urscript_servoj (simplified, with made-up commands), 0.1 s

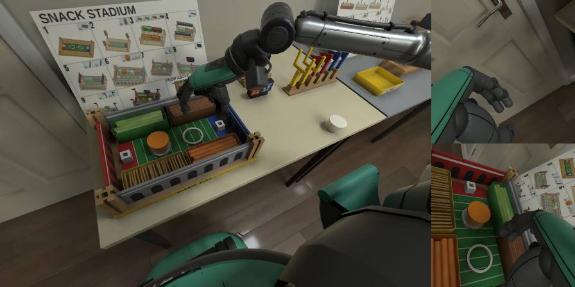R joints 104 79 -95 132 92 -52 0, 409 -161 149, 0 2 -100, 59 81 1, 74, tips 15 2 125, 24 91 126, 7 92 126, -10 41 66, -22 39 59. L joints 95 104 -59 120 95 -78 19, 401 420 292, -2 -2 -100, -100 0 2, 22, tips 15 -28 124, 24 -65 126, 6 -65 126, -10 -40 66, -21 -39 59. Torso joints 221. Base. Head -26 48. Camera 134 -35 459, 48 -29 -83, -43 -90 7
right: servoj([1.8168, 1.3747, -1.6502, 2.3063, 1.6045, -0.9092, -0.0071])
right: rq_move(58)
right: set_thumb([0.015, 0.002, 0.125])
right: set_index([0.024, 0.091, 0.126])
right: set_middle([0.007, 0.092, 0.126])
right: set_ring([-0.010, 0.041, 0.066])
right: set_little([-0.022, 0.039, 0.059])
left: servoj([1.6587, 1.8181, -1.0374, 2.0969, 1.6516, -1.3667, 0.3231])
left: rq_move(197)
left: set_thumb([0.015, -0.028, 0.124])
left: set_index([0.024, -0.065, 0.126])
left: set_middle([0.006, -0.065, 0.126])
left: set_ring([-0.010, -0.040, 0.066])
left: set_little([-0.021, -0.039, 0.059])
set_torso([0.221])
set_base([0.000, 0.000, 0.0000])
set_head([-0.4543, 0.8366])

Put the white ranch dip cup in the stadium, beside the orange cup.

right: servoj([1.7812, 1.5761, -1.6400, 2.3312, 1.6681, -0.9211, -0.1614])
right: rq_move(57)
right: set_middle([0.007, 0.091, 0.126])
right: set_ring([-0.010, 0.041, 0.065])
left: servoj([1.6586, 1.8177, -1.0367, 2.0977, 1.6502, -1.3678, 0.3240])
left: rq_move(196)
left: set_ring([-0.011, -0.040, 0.066])
set_base([0.000, 0.000, -0.0001])
